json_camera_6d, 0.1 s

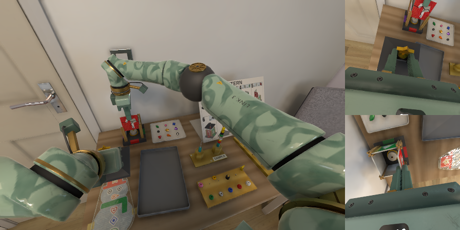R -192 8 569, 0 79 62, 28 59 -76, 1. L -187 118 371, -18 15 97, 97 -16 21, 24. Base. Head -32 38. Camera 520, 0 -79 -62
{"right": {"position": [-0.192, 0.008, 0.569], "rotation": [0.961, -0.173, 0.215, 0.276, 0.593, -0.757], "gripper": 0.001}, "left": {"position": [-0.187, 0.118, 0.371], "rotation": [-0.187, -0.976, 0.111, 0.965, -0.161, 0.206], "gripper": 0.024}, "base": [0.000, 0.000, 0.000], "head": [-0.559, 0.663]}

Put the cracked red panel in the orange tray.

{"right": {"position": [-0.184, -0.024, 0.544], "rotation": [0.964, -0.170, 0.207, 0.267, 0.600, -0.754], "gripper": 0.000}, "left": {"position": [-0.187, 0.118, 0.371], "rotation": [-0.187, -0.976, 0.110, 0.965, -0.161, 0.206], "gripper": 0.000}, "base": [0.000, 0.000, 0.000], "head": [-0.560, 0.663]}
